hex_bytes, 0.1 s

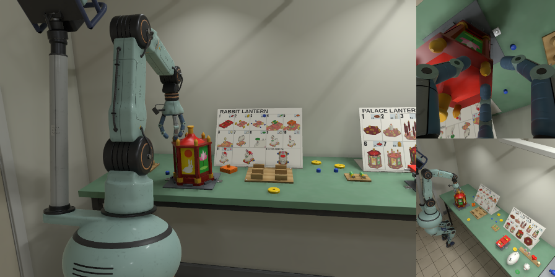R -156 273 1332, -1 100 -1, -30 0 95, 48, tips 0 -32 147, 28 16 147, -28 16 147. Base. Camera 1274, -1 21 98, 100 4 0

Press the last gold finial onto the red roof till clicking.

837822705800800800A5A800800800800800800800800800800800800
